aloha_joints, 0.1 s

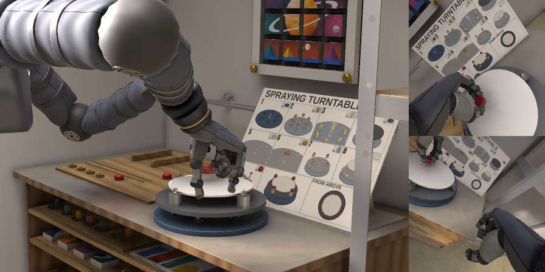R joints 95 69 -115 136 -139 57 -111, 429 -215 151, 0 0 -100, 97 25 0, 36, tips 15 12 124, 15 81 125, 6 43 75, -10 40 66, -22 39 59. L joints 39 20 -51 110 10 -103 64, 526 86 116, -1 0 -100, -97 -24 1, 19, tips 15 -29 124, 24 -63 126, 6 -63 125, -10 -42 56, -22 -41 51. Torso joints 709. Base. Camera 5 -1280 461, 35 92 -18, 94 -35 1
[0.680, 0.349, -0.888, 1.920, 0.177, -1.793, 1.121, 0.20, 0.015, -0.029, 0.124, 0.024, -0.063, 0.126, 0.006, -0.063, 0.125, -0.010, -0.042, 0.056, -0.022, -0.041, 0.051, 1.657, 1.200, -2.007, 2.377, -2.433, 0.993, -1.931, 0.37, 0.015, 0.012, 0.124, 0.015, 0.081, 0.125, 0.006, 0.043, 0.075, -0.010, 0.040, 0.066, -0.022, 0.039, 0.059, 0.709, 0.000, 0.000, 0.000]

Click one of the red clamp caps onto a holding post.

[0.736, 0.235, -0.942, 1.797, 0.151, -1.764, 1.125, 0.04, 0.016, -0.040, 0.121, 0.023, -0.058, 0.124, 0.006, -0.059, 0.123, -0.010, -0.042, 0.056, -0.021, -0.041, 0.052, 1.656, 1.201, -2.007, 2.376, -2.434, 0.991, -1.931, 0.37, 0.015, 0.012, 0.124, 0.015, 0.082, 0.125, 0.006, 0.043, 0.075, -0.010, 0.040, 0.067, -0.021, 0.039, 0.059, 0.709, 0.000, 0.000, 0.000]
